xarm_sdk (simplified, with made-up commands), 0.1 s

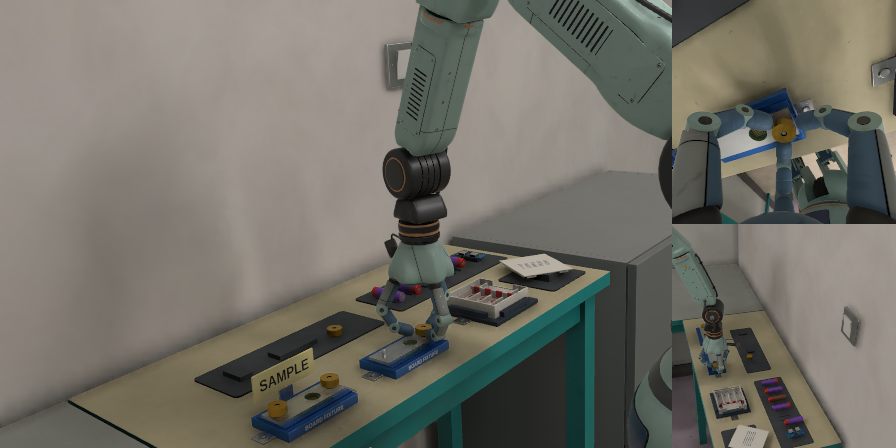R 370 -215 21, 1 0 -100, -96 -27 -1, 28, tips 0 -22 132, 19 11 132, -19 11 132. Base. Camera 53 842 485, 38 -89 -25, -93 -37 -8
arm.set_servo_cartesian([370.1, -214.8, 21.0, -179.5, -0.2, -74.6])
arm.set_gripper_position(168)
arm.move_thumb(0.0, -22.2, 132.3)
arm.move_index(19.2, 11.1, 132.5)
arm.move_middle(-18.8, 10.9, 132.2)
base.move(0.0, 0.0, 0.0)

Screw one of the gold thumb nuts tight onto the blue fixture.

arm.set_servo_cartesian([370.1, -214.7, 21.0, -179.5, -0.2, -48.6])
arm.set_gripper_position(169)
arm.move_thumb(0.0, -21.7, 131.7)
arm.move_index(19.0, 10.5, 131.9)
arm.move_middle(-19.1, 11.1, 132.4)
